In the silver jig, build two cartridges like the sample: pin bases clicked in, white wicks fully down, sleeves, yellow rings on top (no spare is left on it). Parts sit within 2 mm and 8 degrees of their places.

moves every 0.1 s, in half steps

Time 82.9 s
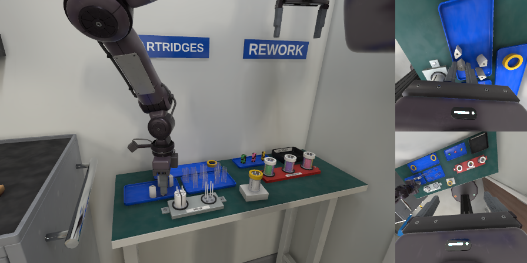C520 R572489422500600500600500508110e630389369 L476603397500600500497500600020e464481345

L503428497
L508416496
L521426494500488500500
L538444493500474500500
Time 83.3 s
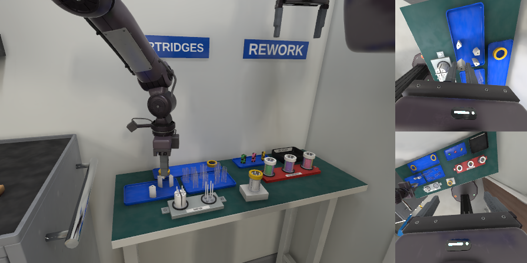C520 R572489421500600500600500508110e630389369 L478587397500600500493500600020e460473339

L552466493500458500500
L565484493500442500500
L574494490500436500500
L581498490500434500500
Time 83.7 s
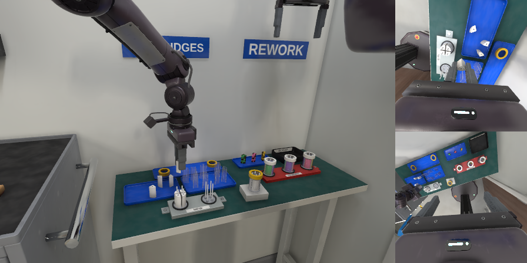C520 R572489422500600500600500508110e630389369 L491583396500600500455499589020e460474340

L581498490498434499500e514524528
L579500489498436499500e516524530
L572504491500440500500
L561510492500448500500
